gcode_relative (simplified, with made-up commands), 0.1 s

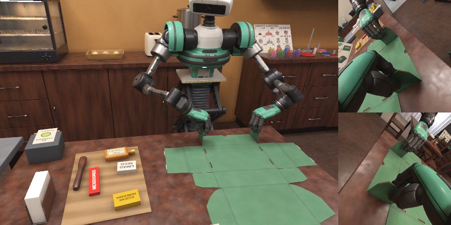R 487 -149 818, 2 18 -98, 8 98 18, 0, tips 15 39 124, 21 53 125, 4 53 125, -12 53 122, -28 51 109. L 505 108 816, -1 -17 -99, 8 98 -17, 0, tips 15 -37 124, 21 -51 125, 4 -52 124, -13 -52 122, -27 -49 110. Base. Camera 1320 -464 1331, -88 17 -44, 18 98 2

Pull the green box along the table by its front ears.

T1 G91 G1 X-14.4 Y1.2 Z0.0 A0.0 B0.0 C0.0 S0.5
T2 G91 G1 X-14.7 Y0.8 Z0.1 A0.0 B0.0 C0.2 S0.0
